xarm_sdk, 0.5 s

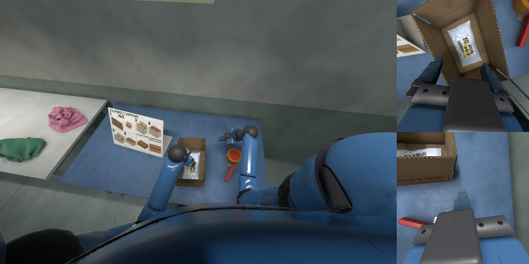R 500 -249 196, 40 46 -79, 91 -25 32, 0. L 395 -9 233, 27 -13 -95, -73 -67 -12, 92. Base. Head -12 56. Camera 99 -15 930, 55 -12 -83, -21 -98 0
right.set_servo_cartesian([499.5, -249.0, 195.7, 157.8, -31.3, 86.8])
right.set_gripper_position(0)
left.set_servo_cartesian([394.8, -9.4, 233.3, -172.9, -16.2, -49.6])
left.set_gripper_position(834)
base.move(0.0, 0.0, 0.0)
head.move(-12.0, 56.1)

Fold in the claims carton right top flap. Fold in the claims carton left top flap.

right.set_servo_cartesian([558.8, -146.3, 211.4, 166.9, -27.4, 82.4])
left.set_servo_cartesian([354.0, 16.6, 239.9, -160.8, -16.2, -90.2])
left.set_gripper_position(835)
